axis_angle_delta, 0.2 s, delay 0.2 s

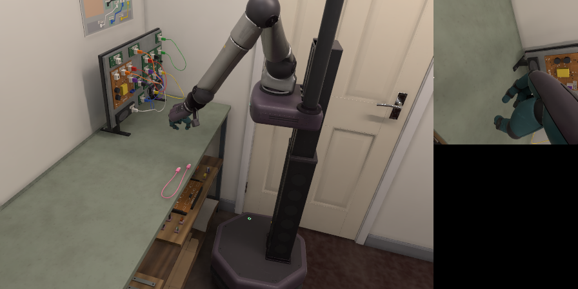R 423 129 1007, -5 -51 -86, 99 11 -12, 14, tips 15 26 124, 15 66 125, 6 44 74, -10 40 66, -21 39 60. Base. Camera 120 1258 1667, 11 -84 -53, -98 -17 7

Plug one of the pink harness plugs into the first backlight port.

position: -3.5 5.7 -8.7; rotation: -0.53 -0.46 -0.71 18.0; gripper: 1.4; thumb: 0.0 0.0 0.0; index: -0.1 0.0 0.0; middle: 0.0 0.0 0.0; ring: 0.0 0.0 -0.1; little: 0.0 0.0 0.0
